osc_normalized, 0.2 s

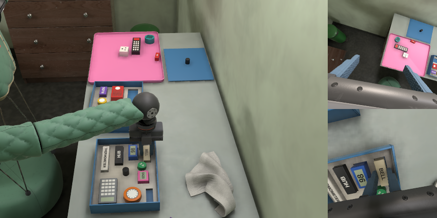R 734 -584 37, 0 0 -100, 100 -8 0, 23. L 583 384 479, 43 0 -90, 0 -100 0, 110. Base. Camera 659 -1447 966, 12 75 -65, 99 -14 2

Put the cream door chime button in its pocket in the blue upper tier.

[0.001, -0.004, 0.003, 0.000, 0.000, 0.000, 0.31, 0.000, 0.000, 0.000, 0.000, 0.000, 0.000, -1.00, 0.000, 0.000, 0.000]
